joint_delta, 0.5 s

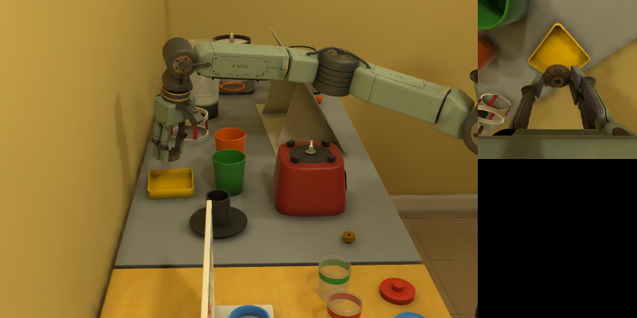R joints 24 100 -88 50 -94 92 -122, 941 -11 102, 18 -11 -98, 53 85 0, 45. Torso joints 584. Base. Camera 563 1190 700, 15 -88 -45, -99 -17 0

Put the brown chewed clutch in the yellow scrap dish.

R508481491520493481514489 B500500500
